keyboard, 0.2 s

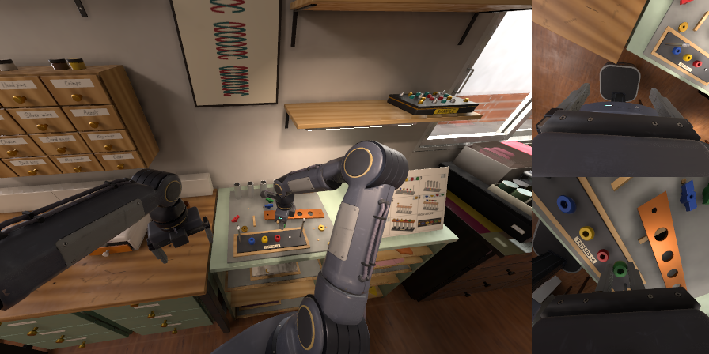R 72 646 472, 0 100 0, 32 0 95, 26. L -214 462 259, 0 100 0, 88 0 48, 110. Base. Camera 738, 0 63 77, 100 0 0

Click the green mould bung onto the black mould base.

R> d22 f17 s17 q5 x11
